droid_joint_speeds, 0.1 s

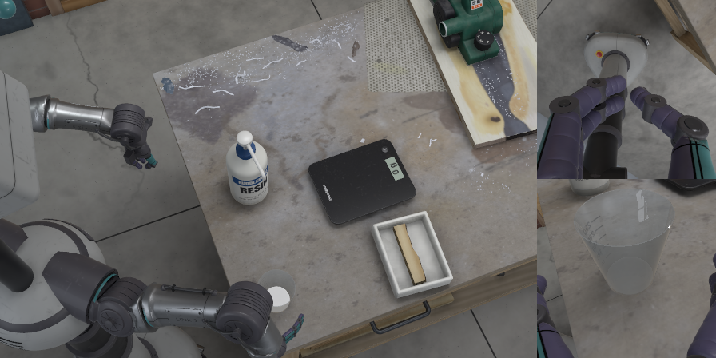R joints 143 60 -76 106 -101 96 95, 157 -425 83, 88 32 -35, 35 -94 0, 83, tips 0 -57 92, 8 56 93, -8 57 93. L joints 123 -1 69 78 128 79 -21, 323 -43 186, 0 0 -100, 0 -100 0, 3, tips 0 8 95, 8 -6 96, -8 -6 96. Torso joints 379. Camera -175 -587 1519, 39 19 -90, 41 -91 -2

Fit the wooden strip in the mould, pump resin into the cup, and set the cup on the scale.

[-0.03, -0.02, 0.53, 0.09, 0.17, -0.48, 0.00, 0.00, 0.000, 0.000, 0.000, 0.000, 0.000, 0.000, 0.000, 0.000, 0.000, 0.00, 0.00, 0.00, 0.01, 0.00, 0.00, 0.01, 0.96, 0.000, 0.000, 0.000, 0.000, 0.000, 0.000, 0.000, 0.000, 0.000, 0.000]
